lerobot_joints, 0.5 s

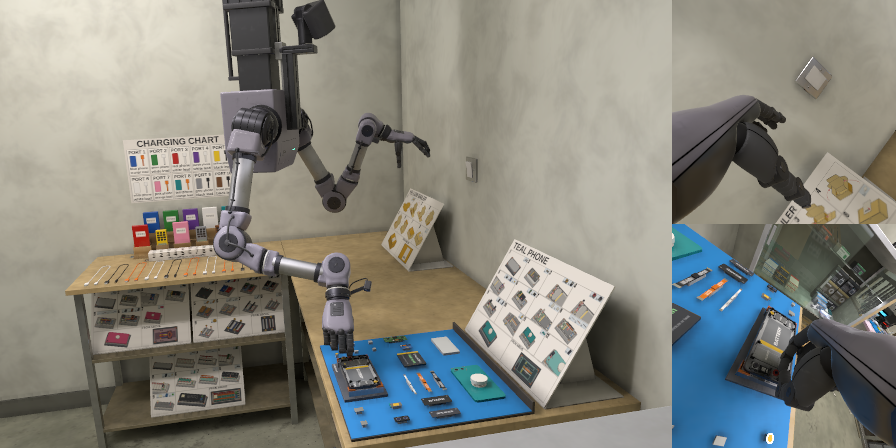R joints -13 22 92 -16 -75 89, 336 -508 47, 0 0 -100, 18 -98 0, 0, tips 15 40 108, 21 50 109, 5 43 72, -11 40 64, -27 38 58. L joints 18 14 140 0 -100 0, 480 345 444, 35 24 -91, -94 1 -35, 96, tips 15 12 123, 26 -105 124, 5 -106 125, -16 -106 122, -40 -102 103. Torso joints 570. Base. Camera 554 -1721 665, -18 96 -22, 98 17 -5
{"right_j1.pos": -13.1, "right_j2.pos": 21.8, "right_j3.pos": 91.6, "right_j4.pos": -16.4, "right_j5.pos": -74.9, "right_j6.pos": 89.3, "right_grip.pos": 0, "right_thumb_x.pos": 15.5, "right_thumb_y.pos": 39.7, "right_thumb_z.pos": 108.1, "right_index_x.pos": 21.1, "right_index_y.pos": 49.8, "right_index_z.pos": 109.3, "right_middle_x.pos": 5.0, "right_middle_y.pos": 43.3, "right_middle_z.pos": 71.7, "right_ring_x.pos": -11.3, "right_ring_y.pos": 40.0, "right_ring_z.pos": 63.8, "right_little_x.pos": -27.1, "right_little_y.pos": 37.6, "right_little_z.pos": 57.8, "left_j1.pos": 18.2, "left_j2.pos": 13.9, "left_j3.pos": 139.9, "left_j4.pos": 0.1, "left_j5.pos": -100.2, "left_j6.pos": -0.1, "left_grip.pos": 100, "left_thumb_x.pos": 15.0, "left_thumb_y.pos": 12.0, "left_thumb_z.pos": 123.1, "left_index_x.pos": 25.9, "left_index_y.pos": -105.4, "left_index_z.pos": 124.4, "left_middle_x.pos": 5.0, "left_middle_y.pos": -106.2, "left_middle_z.pos": 125.3, "left_ring_x.pos": -16.1, "left_ring_y.pos": -106.3, "left_ring_z.pos": 121.7, "left_little_x.pos": -39.7, "left_little_y.pos": -102.0, "left_little_z.pos": 103.2, "t1.pos": 569.7, "forward.pos": 0.0, "left.pos": 0.0, "turn_left.pos": 0.0}

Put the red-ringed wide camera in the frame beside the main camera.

{"right_j1.pos": -11.7, "right_j2.pos": 20.2, "right_j3.pos": 88.1, "right_j4.pos": -18.0, "right_j5.pos": -72.7, "right_j6.pos": 89.5, "right_grip.pos": 0, "right_thumb_x.pos": 16.2, "right_thumb_y.pos": 41.4, "right_thumb_z.pos": 107.4, "right_index_x.pos": 21.2, "right_index_y.pos": 47.2, "right_index_z.pos": 107.8, "right_middle_x.pos": 5.0, "right_middle_y.pos": 43.3, "right_middle_z.pos": 70.4, "right_ring_x.pos": -11.3, "right_ring_y.pos": 40.5, "right_ring_z.pos": 62.5, "right_little_x.pos": -27.0, "right_little_y.pos": 37.6, "right_little_z.pos": 56.2, "left_j1.pos": 18.1, "left_j2.pos": 14.1, "left_j3.pos": 139.9, "left_j4.pos": 0.2, "left_j5.pos": -100.2, "left_j6.pos": 0.1, "left_grip.pos": 100, "left_thumb_x.pos": 15.0, "left_thumb_y.pos": 11.9, "left_thumb_z.pos": 123.1, "left_index_x.pos": 25.9, "left_index_y.pos": -105.4, "left_index_z.pos": 124.4, "left_middle_x.pos": 5.0, "left_middle_y.pos": -106.2, "left_middle_z.pos": 125.3, "left_ring_x.pos": -16.1, "left_ring_y.pos": -106.3, "left_ring_z.pos": 121.7, "left_little_x.pos": -39.7, "left_little_y.pos": -102.0, "left_little_z.pos": 103.2, "t1.pos": 569.7, "forward.pos": 0.0, "left.pos": 0.0, "turn_left.pos": 0.0}
